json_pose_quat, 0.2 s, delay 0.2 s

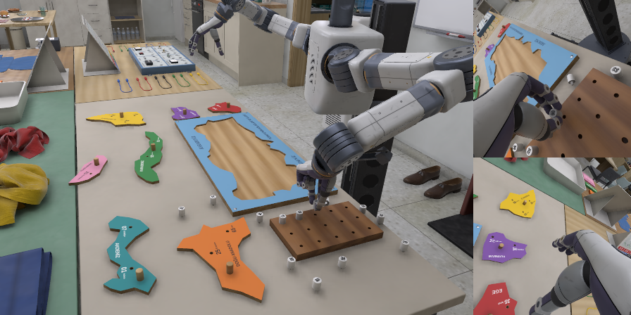R 500 -241 229, 0 0 -100, 100 0 0, 96, tips 15 -12 123, 21 106 124, 4 106 125, -13 107 122, -28 104 102. L 203 551 52, 3 -1 -100, -3 100 -1, 8, tips 15 -36 124, 24 -58 125, 6 -59 125, -10 -43 56, -22 -41 51. Base. Camera 410 1294 549, -2 -89 -46, -100 2 1
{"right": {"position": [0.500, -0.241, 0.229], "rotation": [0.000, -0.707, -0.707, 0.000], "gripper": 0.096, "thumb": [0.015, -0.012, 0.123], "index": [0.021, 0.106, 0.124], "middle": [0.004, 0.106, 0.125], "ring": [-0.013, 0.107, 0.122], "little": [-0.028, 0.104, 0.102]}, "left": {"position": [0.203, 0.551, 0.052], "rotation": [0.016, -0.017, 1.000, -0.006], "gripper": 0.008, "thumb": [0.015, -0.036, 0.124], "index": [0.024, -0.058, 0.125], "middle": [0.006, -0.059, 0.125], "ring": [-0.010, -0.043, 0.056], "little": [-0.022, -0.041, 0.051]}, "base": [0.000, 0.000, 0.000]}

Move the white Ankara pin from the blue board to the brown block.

{"left": {"position": [0.203, 0.550, 0.049], "rotation": [0.015, -0.017, 1.000, -0.007], "gripper": 0.000, "thumb": [0.015, -0.044, 0.121], "index": [0.023, -0.053, 0.123], "middle": [0.006, -0.054, 0.123], "little": [-0.021, -0.041, 0.052]}}
